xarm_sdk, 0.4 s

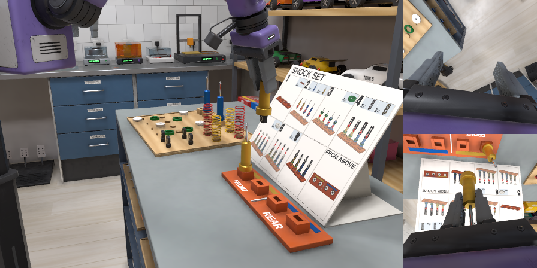R 134 -708 1082, 31 -15 -94, 47 88 1, 23. L 489 166 1154, 0 0 -100, 0 100 0, 94. Base. Camera -593 -950 1220, 83 45 -31, 48 -88 0
right.set_servo_cartesian([133.6, -708.3, 1082.3, 179.2, 20.1, 151.5])
right.set_gripper_position(206)
left.set_servo_cartesian([489.0, 165.6, 1153.6, -180.0, 0.1, 180.0])
left.set_gripper_position(850)
base.move(0.0, 0.0, 0.0)

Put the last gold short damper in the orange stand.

right.set_servo_cartesian([126.9, -712.0, 987.5, 180.0, 20.2, 151.2])
right.set_gripper_position(0)
left.set_servo_cartesian([489.8, 165.8, 1153.2, -180.0, 0.0, 180.0])
